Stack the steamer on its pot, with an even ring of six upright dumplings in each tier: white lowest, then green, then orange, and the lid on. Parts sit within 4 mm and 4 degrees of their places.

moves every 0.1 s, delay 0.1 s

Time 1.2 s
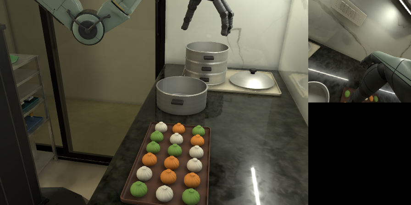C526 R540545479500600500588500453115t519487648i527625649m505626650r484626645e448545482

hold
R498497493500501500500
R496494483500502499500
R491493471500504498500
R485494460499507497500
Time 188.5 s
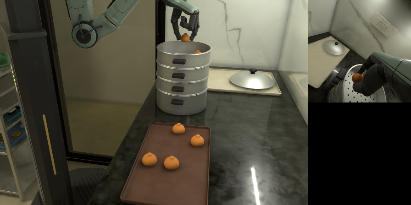C526 R530563528502600499597498477017t520531648i520580650m508553578r487550569e433562535

hold
hold
R500510500
R500521500
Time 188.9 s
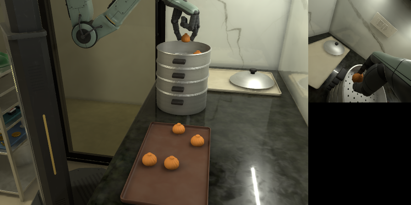C526 R530564529502600499597497477017t520531648i520580650m508553578r487550569e431562535

R500526500
R500526500
R500520500
R500513500
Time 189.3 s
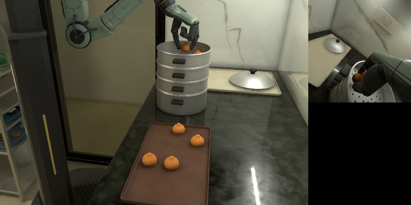C526 R530575529502600499597498477017t520531648i520580650m508553578r487550569e424562535

R500506500
hold
hold
hold
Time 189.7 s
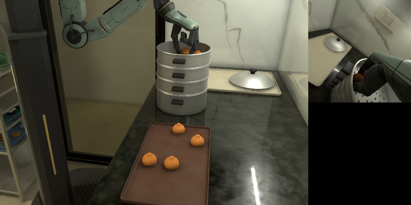C526 R530577529502600499597498477017t520531648i520580650m508553578r487550569e423562535

Rt500503499i501497499
Rt500499500i500499500
Ri500501500
hold
Rt500499500i500501500
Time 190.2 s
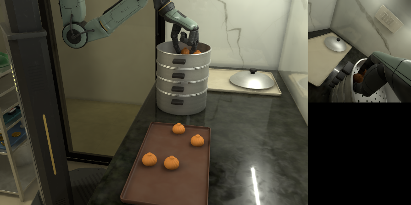C526 R530577529502600499597498477019t520529649i520581650m508553578r487550569e423562535

Ri500501500
Rt500495500i499505500m500500501r500500501
R500501500t500492500i499509499m500499506r500499505
Rt500493500i499507499m500500507r500499507
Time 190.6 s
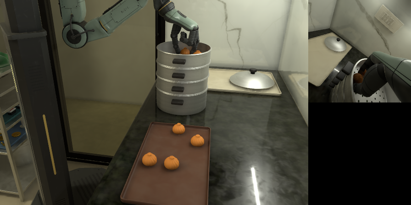C526 R530577529502600499597498477024t520526649i520585650m508553578r487550570e423562535

Rt500497500m500500507r500499507
Rt500501500m500500506r500499505
Rt500501500r500499503
R500493500r500499502
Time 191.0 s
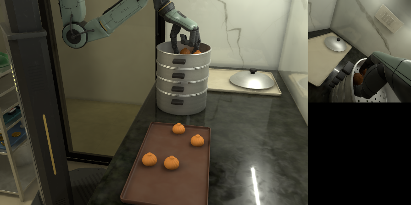C526 R530578529502600499597498477030t520522649i519590650m508553587r487549578e423562535

R500481500m500500502
R500468498500499500500r500500501
R501458494500498500500
R501460483499496500500
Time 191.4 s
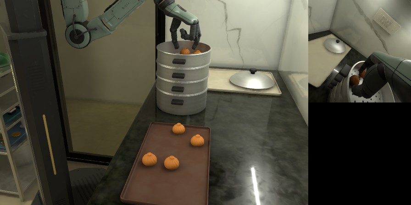C526 R530567528503600499598497478030t520522649i519590650m508552590r487548579e431562535

R501473467499493500500
R502485456498490500500
R502494452498489499500
R501501451498489499500
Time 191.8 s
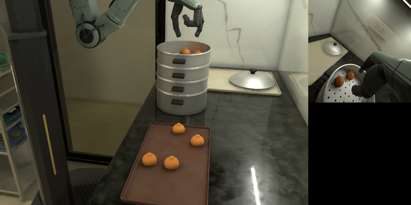C526 R531557513504600497599496491030t520522649i519590650m508552590r487548580e440561529

R501506450497488499500
R501510449496486499500
R502514449496486499500
R502518449497485499500
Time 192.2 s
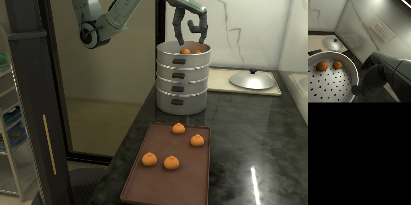C526 R532560490506600494599494511030t520522649i519590650m508552590r487548580e444559520

R501521451497485499500
R501523453496485498500
R501527455496485498500
R500531457496485499500
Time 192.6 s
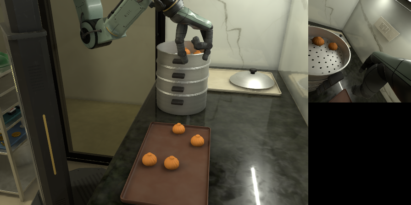C526 R533570468510599492594493535030t520522649i519590650m508552590r487548580e448556509

R500535460496485499500
R501537463496486498500
R501540468497487498500
R500542474497488499500
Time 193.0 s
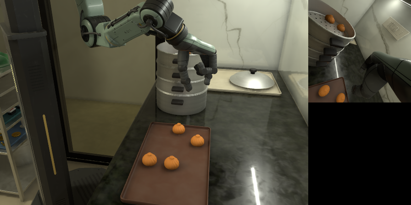C526 R533586450515598491583493555030t520522649i519590650m508552590r487548580e451551499

R500544480496489499500
R500545485497490499500
R500542491497492499500
R500536495497494499500
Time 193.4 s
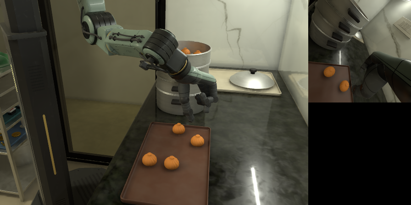C526 R534606442518598490572494569030t520522649i519590650m508552590r487548580e455547492

R500522499498496500500
R500507501
hold
hold
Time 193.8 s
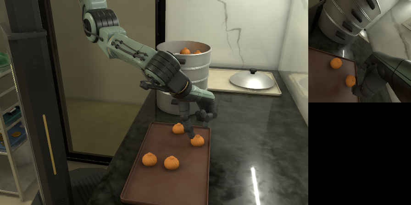C526 R534614441519598489569495572030t520522649i519590650m508552590r487548580e456546490

R499511500
R500523500
R500522500
R500515500
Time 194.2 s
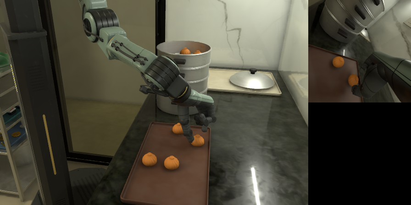C526 R534621441518598489569495572030t520522649i519590650m508552590r487548580e457545489

R500508500
hold
hold
hold
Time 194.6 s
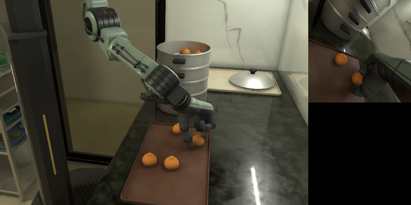C526 R534624441519598489569495572030t520522649i519590650m508552590r487548580e457545489

Rt500502500
Rt500505500i500496500
Rt500508500i501492500
Rt500510500i501489501
Rt500511500i501489500
Rt500500499i500500499
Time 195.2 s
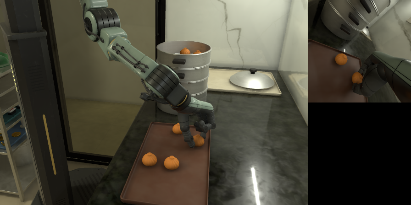C526 R534623441519598489569495572021t520529649i520585651m508552590r487548580e457545489

Rt501504498i501497498m500500497r500500497
Ri501496498m500499496r500500496
R500499500t501506499i501494499
R500493500m500500496r500500496
